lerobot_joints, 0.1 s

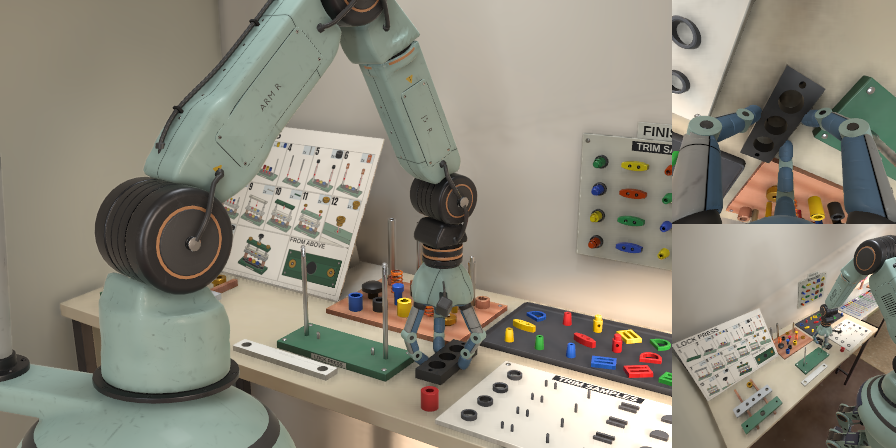R joints 31 35 115 9 24 -114, 360 -230 19, -1 0 -100, 26 97 0, 47, tips 0 -37 147, 24 16 145, -24 17 145. Torso joints 288. Base. Camera -826 -506 610, 89 33 -30, 34 -94 -3
{"j1.pos": 30.8, "j2.pos": 35.0, "j3.pos": 115.3, "j4.pos": 8.7, "j5.pos": 24.3, "j6.pos": -113.7, "grip.pos": 33, "thumb_x.pos": 0.0, "thumb_y.pos": -36.5, "thumb_z.pos": 146.8, "index_x.pos": 24.1, "index_y.pos": 16.5, "index_z.pos": 145.3, "middle_x.pos": -23.7, "middle_y.pos": 16.8, "middle_z.pos": 145.2, "t1.pos": 287.8, "forward.pos": 0.0, "left.pos": 0.0, "turn_left.pos": 0.0}

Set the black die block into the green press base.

{"j1.pos": 31.2, "j2.pos": 30.0, "j3.pos": 115.8, "j4.pos": 7.6, "j5.pos": 28.7, "j6.pos": -112.8, "grip.pos": 23, "thumb_x.pos": 0.0, "thumb_y.pos": -19.9, "thumb_z.pos": 141.6, "index_x.pos": 17.8, "index_y.pos": 4.1, "index_z.pos": 141.2, "middle_x.pos": -18.7, "middle_y.pos": 3.9, "middle_z.pos": 141.2, "t1.pos": 288.0, "forward.pos": 0.0, "left.pos": 0.0, "turn_left.pos": 0.0}
